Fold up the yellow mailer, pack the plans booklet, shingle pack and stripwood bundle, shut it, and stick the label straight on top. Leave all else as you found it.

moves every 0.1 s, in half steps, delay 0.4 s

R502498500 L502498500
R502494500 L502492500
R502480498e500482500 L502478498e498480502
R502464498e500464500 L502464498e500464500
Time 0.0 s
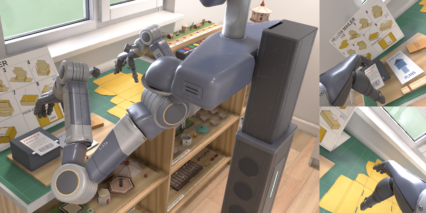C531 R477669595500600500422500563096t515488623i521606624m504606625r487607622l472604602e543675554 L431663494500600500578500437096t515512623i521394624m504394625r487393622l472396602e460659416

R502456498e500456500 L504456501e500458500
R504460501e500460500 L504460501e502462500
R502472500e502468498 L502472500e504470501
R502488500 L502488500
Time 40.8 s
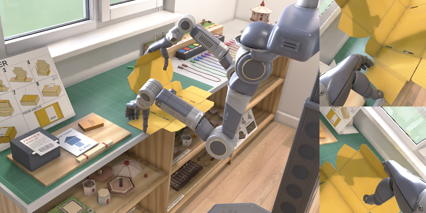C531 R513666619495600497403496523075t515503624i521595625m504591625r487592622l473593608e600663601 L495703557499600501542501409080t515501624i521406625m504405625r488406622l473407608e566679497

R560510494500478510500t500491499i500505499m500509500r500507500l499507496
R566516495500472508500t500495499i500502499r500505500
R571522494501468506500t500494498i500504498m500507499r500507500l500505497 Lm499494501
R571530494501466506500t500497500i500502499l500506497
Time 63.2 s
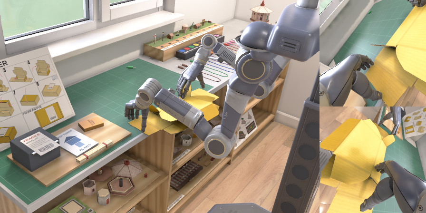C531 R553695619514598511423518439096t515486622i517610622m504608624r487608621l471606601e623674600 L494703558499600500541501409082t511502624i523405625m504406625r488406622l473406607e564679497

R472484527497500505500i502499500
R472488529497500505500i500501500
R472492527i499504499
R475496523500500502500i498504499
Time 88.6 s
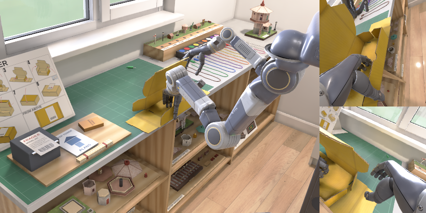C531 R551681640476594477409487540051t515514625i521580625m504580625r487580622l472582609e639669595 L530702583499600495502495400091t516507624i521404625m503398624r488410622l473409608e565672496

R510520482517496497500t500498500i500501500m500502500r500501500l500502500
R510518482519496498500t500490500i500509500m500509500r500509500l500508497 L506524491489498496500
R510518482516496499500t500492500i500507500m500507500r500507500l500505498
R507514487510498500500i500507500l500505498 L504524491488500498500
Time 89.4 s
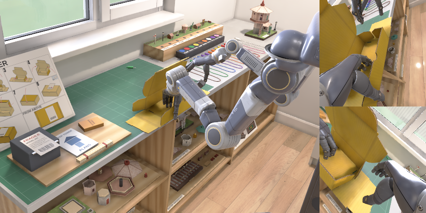C531 R556689634478598500407479530081t515499625i521594625m504594625r487595622l473594607e647676584 L530702583499600495504495400091t515507624i521404625m504398624r488410622l473409608e566672496

R506500499501500504500t501496500i500504500m500504500r500504500l500503498
R513502497505502507500t500498500i500502500m500503500r500503500l500502499
R517502495506504509500t500495499i500505500m500506500r500506500l500505497
R517502495506504511500t500498500i500503500m500503500r500503500l499504498
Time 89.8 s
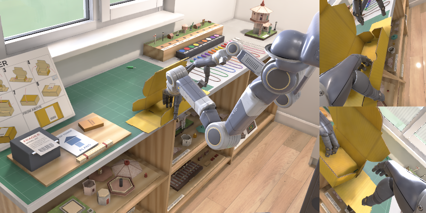C531 R556689634478598501407479530086t515496625i521598625m504597625r487598622l472597606e647676584 L530702583499600495504495400091t515507624i521404625m504398624r488410622l473409608e566672497

R518502493508502512500t500492498i500507498m500508499r500508499l500505497
R520504494508502510500t500498500i500501500m500501500r500501499l499504498
R520504494506502509500t500492496i500508496m500509497r500508497l500508495
R520506494506502511500t500495498i500504498m500501500r500501500l499505497
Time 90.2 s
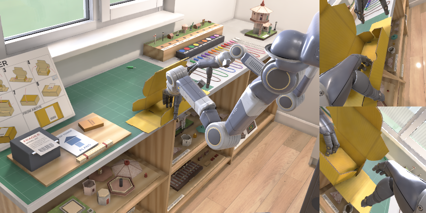C531 R560690633471595506410470531096t515491624i521603625m504603625r487603622l473599605e652678578 L530702583499600495504495400091t515507624i521404625m504398624r488410622l473409608e566672497

R524512491507504514500t500490495i500508495m500510495r500510495l499510493
R533520487509504516500t500496498i500505497m500502499r501502499l499504498
R546536477510502520500t500494496i500509494m500509494r501509494l500508494
R560556468511502527500t499496498i500504497m500501500r500501499l499504497
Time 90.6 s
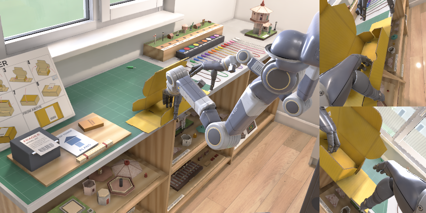C531 R564690632464593511413462530096t515485621i521607624m504609624r487609620l473603603e657680570 L530702583499600495504495400091t515507624i521404625m504398624r488410622l473409608e566672497

R567564465510504529500t500495497i500510493m500508495r500508495l499510492
R566566467511504527500t498495497i500507495
R562568468511504525500t499495496i500508495m500507495r500507495l500507494
R557568471511504525500t500496497i500504497l500503497e498484451
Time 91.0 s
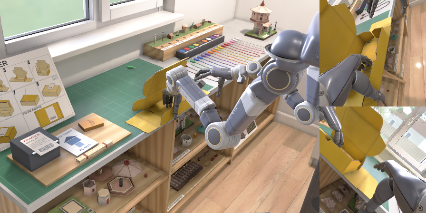C531 R575700626447583520423444529096t515478618i521613620m504616620r488616616l472610598e667679553 L530702583499600495504495400091t515507624i521404625m504398624r488410622l473409608e565672497

R540572476510502522500
R513582484508502518500
R490576498507500514500
R473554513506500511500
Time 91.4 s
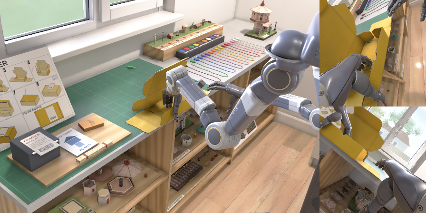C531 R587713621435571527435429527096t514473614i521621615m504622616r487622612l471618591e671675537 L530702583499600495504495400091t515507624i521404625m504398624r488410622l473409608e565672497

R463532523503500507500
R457518532503500507500
R464508527
R481502512
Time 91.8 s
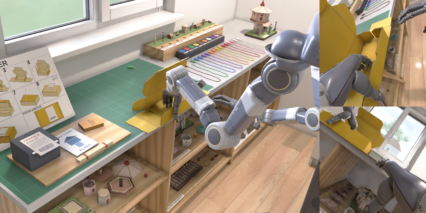C531 R585728621426560531445420523096t515472614i521622614m504623615r487623611l471619591e666678543 L530702583499600495504495400091t515507624i521404625m504398624r488410622l473409608e565672497

hold
hold
R497466505498492498500t501500500i500499500m500499500r500499501l500499500
R496432511499482494500t501504502i500495503m500495503r500497503l500497503
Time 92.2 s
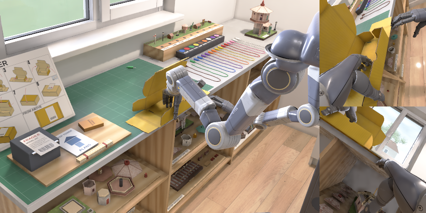C531 R580730625424557532448418523096t515472614i521622614m504623615r488623611l471619591e665679552 L530702583499600495504495400091t515507624i521404625m504398624r488410622l473409608e565672497

R492426519498474489500i500497501m500498500r499500502
R489434524497468487500t500513506i500494503m500498501r498502501l500497503
R486440526497466485500t501524509i499488505m500496501r498509499l500497502
R485446521497466483500t501527508i499487505m499495501
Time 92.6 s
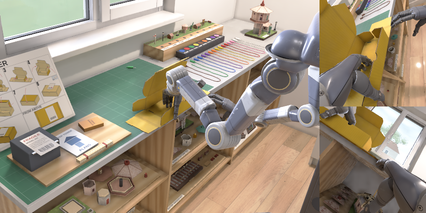C531 R580723626423558528445418519096t515472614i521621614m504620616r489614615l472616593e665679551 L530702583499600495504495400091t515507624i521404625m503398624r488410622l473409608e566672497

R493454513498466481500t501528505i500485505m499494502r499500501l500498502
R494452509498466481500t501521502i500489503m499496502r500497502l500498502 L508524489
R490452508498468479500t500515501i500492503m499497502r500496502l500497503
R484454509500470480500t500517500i500486505m499491505r500491504l500492506
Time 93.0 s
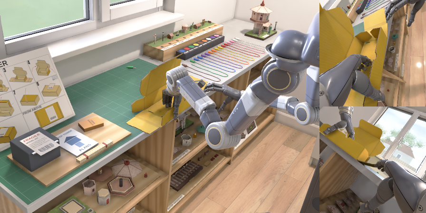C531 R578711629424565508435424506096t516494623i520609620m505612619r488616616l472612596e662680559 L530702583499600494505494400092t517508624i520404625m502396624r488410622l473409608e566672497

R480454508502470480500t500515501i500487506m499492505r500491504l500492505
R478456506504468480500t500514500i500485504m499490503r500491503l500492505
R473460503504468480500t499470499i500510499m498504501r500494501
R467462499504470480500t499477499i500502498m498493500r500480499l500489505
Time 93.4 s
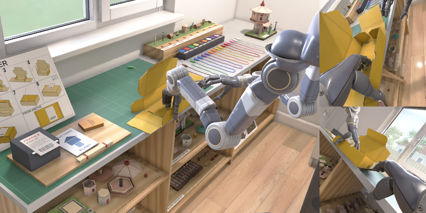C531 R576701630434575490426433488066t516518625i520596624m506601622r488611619l472609599e659680572 L530702583498600494505494400092t517507624i520404625m501396624r488410622l473409608e566672496

R466462497506470481500t499475498i501509497m497503500r500491500l501495503
R464462495508468481500i500503499m498503500r500499500l501500500
R459466491507472485500i500504499m498509500r500505500l501501500
R456470485506476489500t500502500i500497500m499503500r500499500l500499501
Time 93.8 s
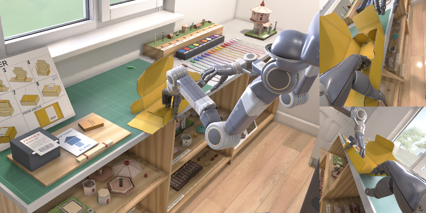C531 R572693630448583479424444468070t515507626i521593627m505592626r488598622l472599605e654676588 L530702583498600494505494400091t516507624i520404625m501397624r488410622l473409608e566672497

R453474480506476489500t500507500i500496500m499499499l500495502
R451476480506478491500t501519501i500492501m499494499r500493500l500492503 Lt499502499i501494500m503499501r500486500l499489495
R455484480503482495500t501532497i500485500m499490498l500495502
R459492479502486498500t502534494i500481499m499489498r500493500l500495501
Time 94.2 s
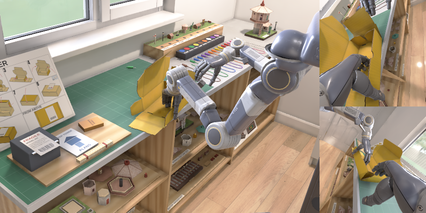C531 R564686628463589474428454448077t515500625i521594626m505590626r488594622l472597606e646668601 L530702583498600494505494400091t516507624i520404625m501398624r488410622l473409608e566672496

R459498479500488500500t502532491i500479497m499490499
R463500482500488500500t499481502i500504500m498506502l499500499
R476502489t498472504m498511502r500503500l499500499 Li501500500
R489500494m498514502r500505500
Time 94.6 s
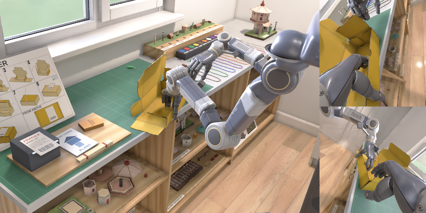C531 R556683623471591471436459435034t516530623i521579626m506578624r488584622l473588610e638662607 L530702583498600494505494400096t516509624i520398625m501393623r487396622l472398604e566672496

Rm497512501r500504500l500499500
Rr500503500
Rm497509500r500501500
Rm497508500r500499500
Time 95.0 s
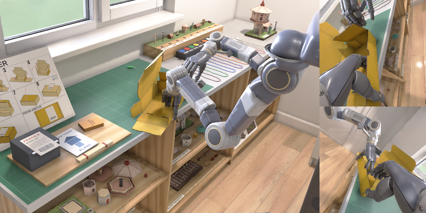C531 R551683621473591469440459432053t515513624i521582626m505580625r488583621l472586609e634659608 L530702583498600494505494400096t516509623i520397625m501393623r487396622l472398603e566672496

Rr500499500
hold
hold
hold
